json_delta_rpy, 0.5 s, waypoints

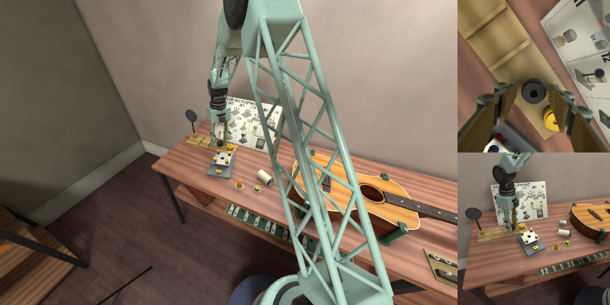R 847 197 48, 0 0 -100, 34 -94 0, 58. Base. Head -5 42. Camera 63 203 653, 74 -6 -67, -8 -100 0

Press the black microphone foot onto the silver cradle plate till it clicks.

{"arm": {"position": {"x": 0.0, "y": 0.0, "z": -0.1}, "grip": 0.19}, "base": {"forward": -0.2, "left": 0.1, "turn_left": 0.0}}
